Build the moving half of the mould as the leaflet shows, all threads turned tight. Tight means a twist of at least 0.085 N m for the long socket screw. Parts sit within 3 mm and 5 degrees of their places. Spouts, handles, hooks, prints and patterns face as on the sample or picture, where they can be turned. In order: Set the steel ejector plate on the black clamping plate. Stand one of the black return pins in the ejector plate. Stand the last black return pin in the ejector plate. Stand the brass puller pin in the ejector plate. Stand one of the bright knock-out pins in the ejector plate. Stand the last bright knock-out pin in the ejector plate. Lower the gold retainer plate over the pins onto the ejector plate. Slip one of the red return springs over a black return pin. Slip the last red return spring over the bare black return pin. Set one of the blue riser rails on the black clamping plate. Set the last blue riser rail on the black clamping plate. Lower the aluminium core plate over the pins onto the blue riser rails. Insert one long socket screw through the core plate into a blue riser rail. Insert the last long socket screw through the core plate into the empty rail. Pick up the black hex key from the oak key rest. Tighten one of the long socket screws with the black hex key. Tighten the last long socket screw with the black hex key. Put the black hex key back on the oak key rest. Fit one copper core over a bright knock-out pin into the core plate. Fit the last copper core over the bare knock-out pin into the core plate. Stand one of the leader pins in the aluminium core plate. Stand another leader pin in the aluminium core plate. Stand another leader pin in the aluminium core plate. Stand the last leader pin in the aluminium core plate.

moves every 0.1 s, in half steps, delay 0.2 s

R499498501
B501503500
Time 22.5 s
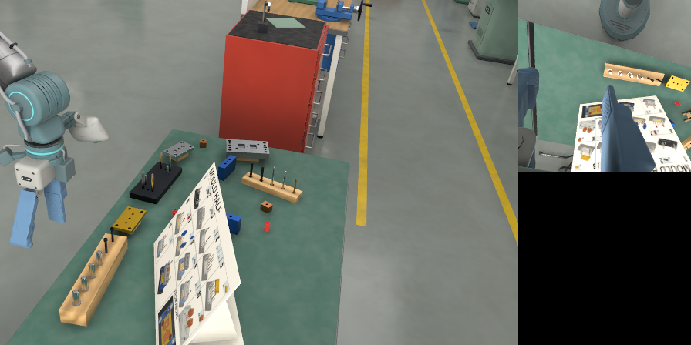C533 R423659435501600500523500597090e345550465

B503510500
B505520500
B508531500
B511541500
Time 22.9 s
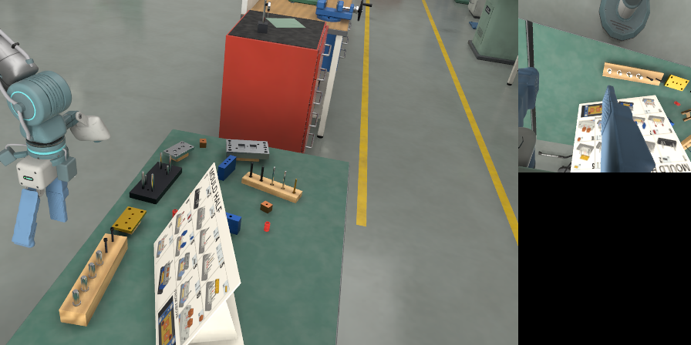C533 R425659438501600500523500597090e347550468

B514550500
B515557500
B516563500
B518567500
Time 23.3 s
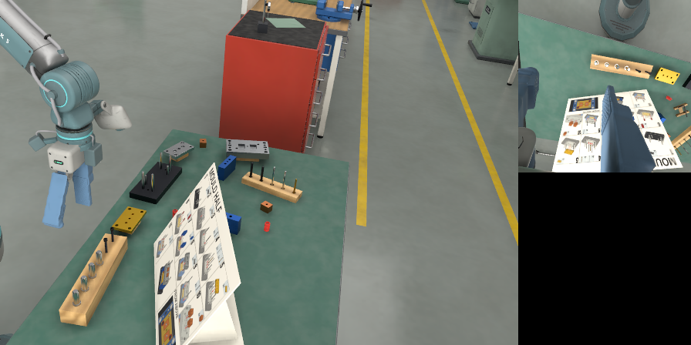C533 R435659455501600500523500597090e357550485

B519570501
B519571501
B518570500
B518568500
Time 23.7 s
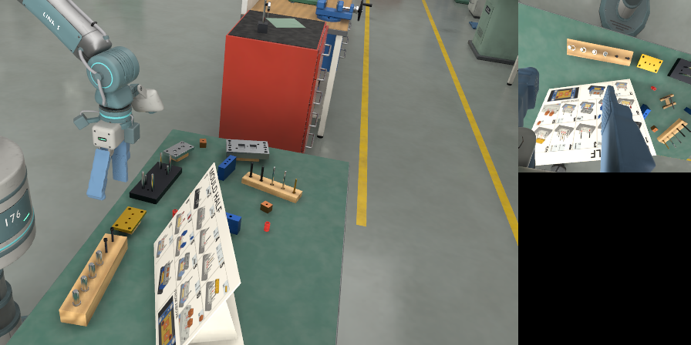C533 R448659481501600500523500597090e370550511

B517563500
B515558500
B513550500
B511542500
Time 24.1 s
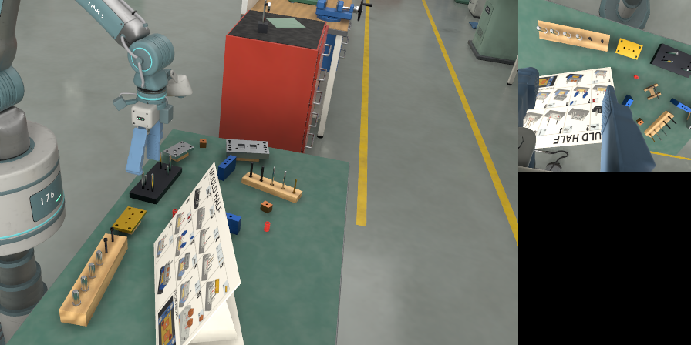C533 R460659505500600500523500597090e382550534

B509532501
R496498496 B506522500
B503511500
hold
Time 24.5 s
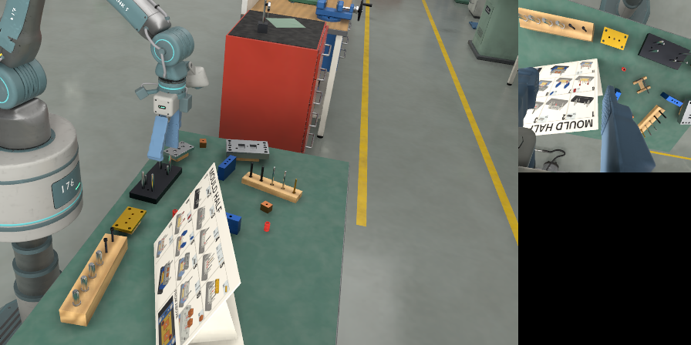C533 R467659518500600500523500597090e389550547

hold
hold
hold
hold
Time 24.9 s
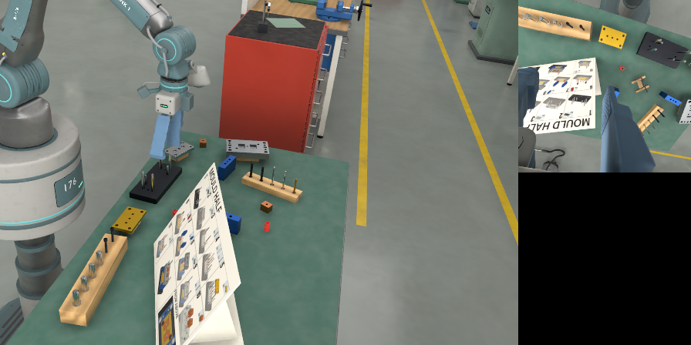C533 R467659518501600500523500597090e389550548

R499504501
R497516500e504520499
R497534500e504538499
R496550501e504550499
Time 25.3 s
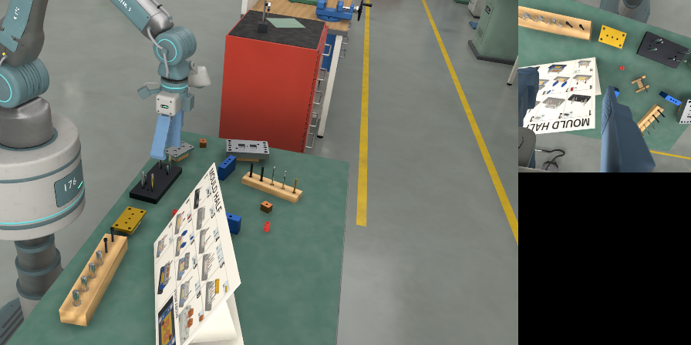C533 R467660518501600500523500597090e390550548

R499550501e506548497
R499548501e506546497
R499542501e504544499
R499540501e503544500
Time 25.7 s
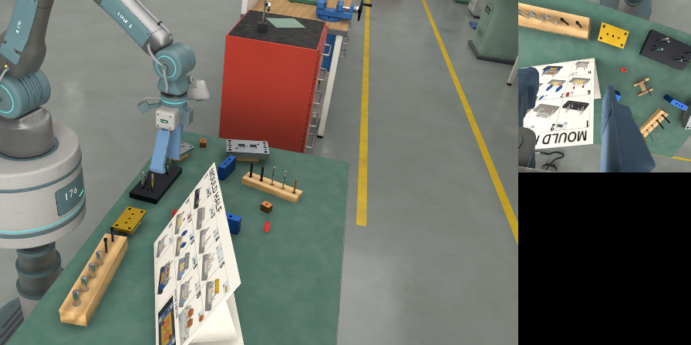C533 R467671518501600500523500597090e390560548

R499536501e501544499
R499530501e499544501
Re497530500
hold
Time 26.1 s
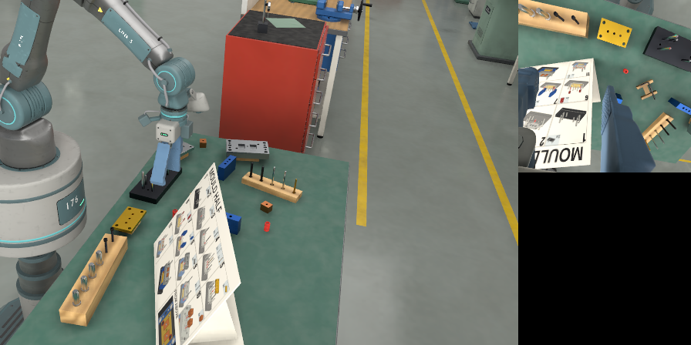C533 R467679518501600500523500597090e390569548

hold
hold
hold
hold
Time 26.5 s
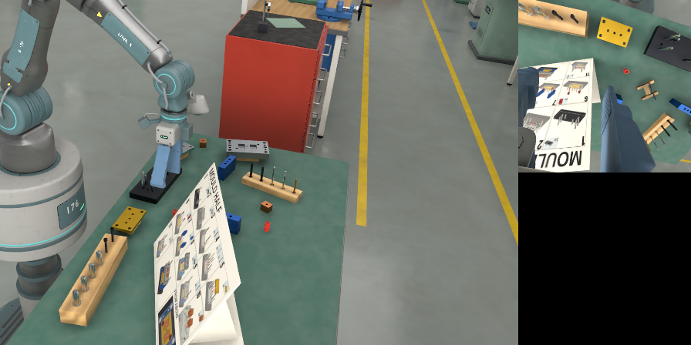C533 R467679518501600500523500597090e389570548

R495504514500496500481
R492510534500490500500
R488520567501480499500
R486530595503470500500
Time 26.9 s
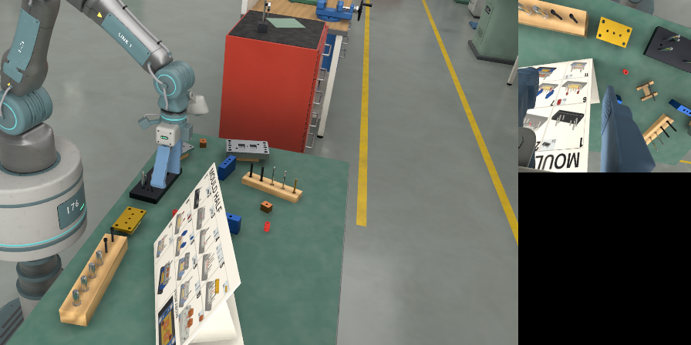C533 R467681521500600500520500598084e389570549

R482540619503464500500
R480544632503460500500
R477546637506458500500
R476546639506456500500
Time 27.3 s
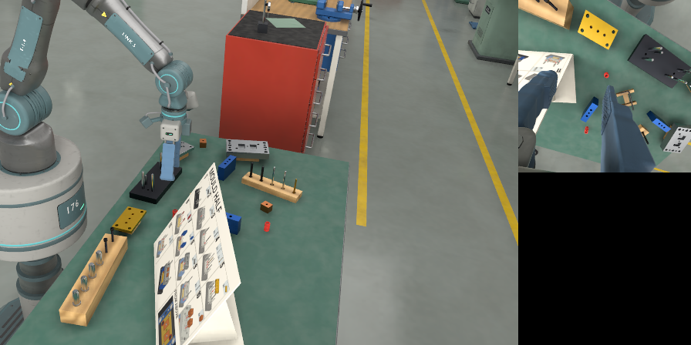C533 R464688543500600501497499600071e388569555

R477546637506456500500
R476546639504456501500
R477546637506458503500
R477546637506458503500
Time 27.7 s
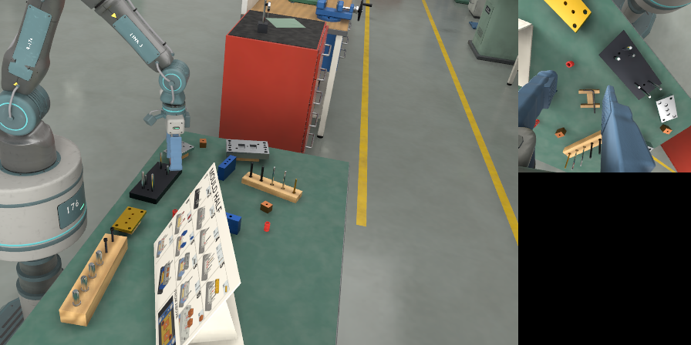C533 R459698570499600503467497594071e390570564

R477546637507458501500
R477546637507456501500
R477546637506456503500
R479546636506458503500
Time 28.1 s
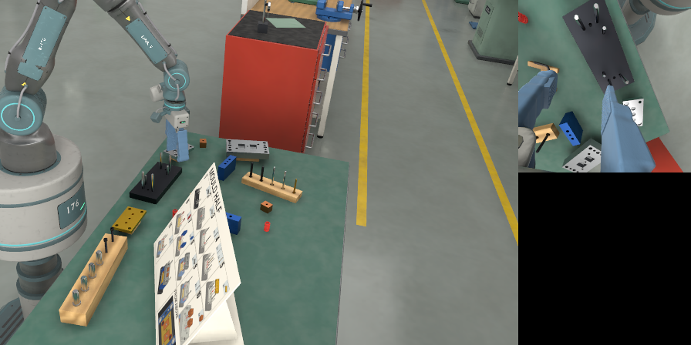C533 R455708598496600504441494580071e397573575

R477544626506462503500
R481538611504466501500
R487526579504474501500
R492516551504484501500
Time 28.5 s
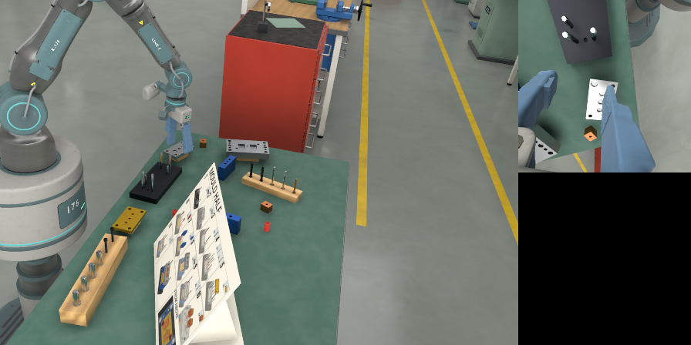C533 R451717623493600504421492561071e403580590

R496504521503492500500
R499500507
hold
hold
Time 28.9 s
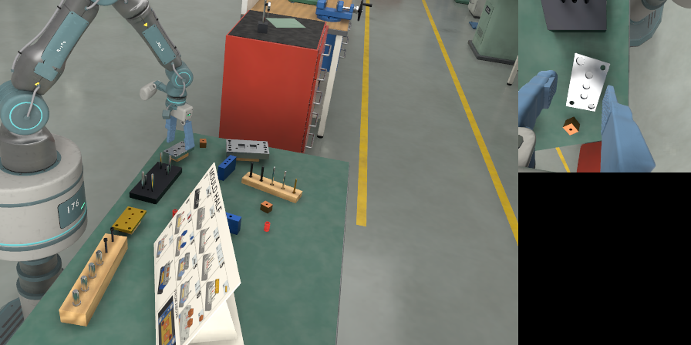C533 R450719630492600505417491554071e404582594

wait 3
R497494497
hold
hold
R497498497
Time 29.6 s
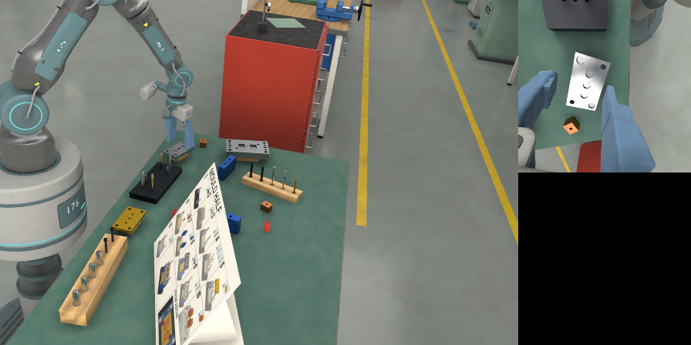C533 R450719630492600505417491555071e404582593

hold
hold
R500508500500502500500
R501518501
R500530503501502499500
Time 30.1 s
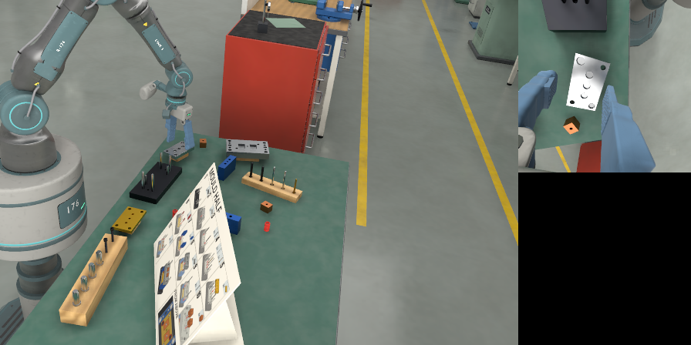C533 R450719630492600505417491555071e404582594

R499532501
R496526499
R499514499
hold
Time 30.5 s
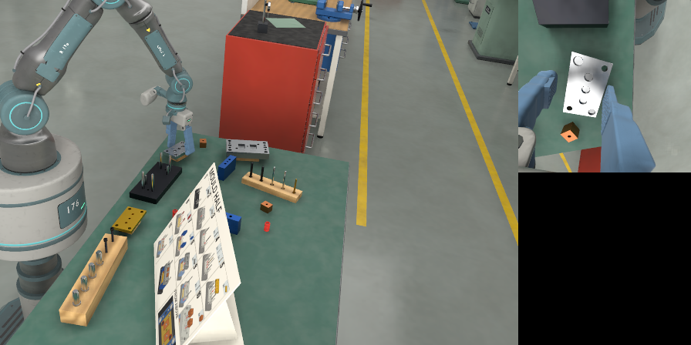C533 R450726630493600505417491556071e408585596

hold
hold
R497496497500500500460
R497498497500500500460
R499498499500500500460
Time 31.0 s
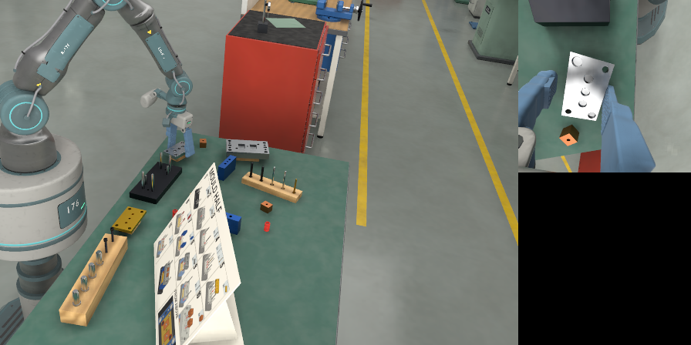C533 R450726630493600506417491556071e408586596

R497498500
R497496500500500500460
R497496500500500500490
R499496499500500500490
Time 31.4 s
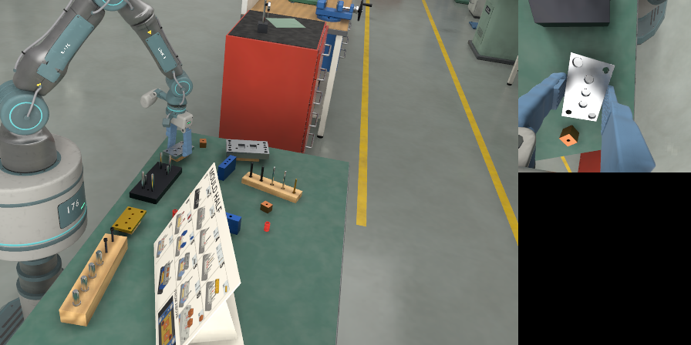C533 R450726630492600505417491556058e408586596

R499496499500500500490
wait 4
R497484497
R497468494
R494442483501496499500
R490418465500492500500
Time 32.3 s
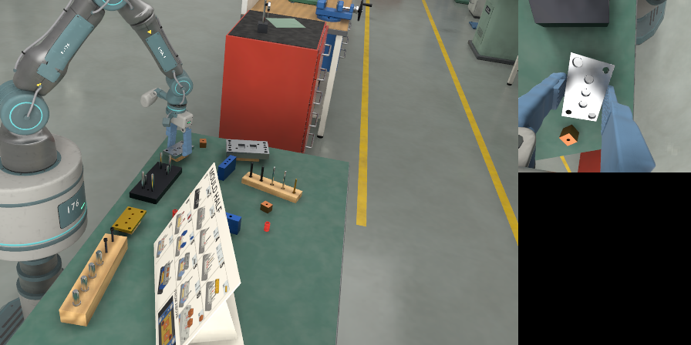C533 R450724630492600506418490556058e407585595

R482408432499486499500
R476414407499480499500
R472436386500476500500
R469456374499476501500
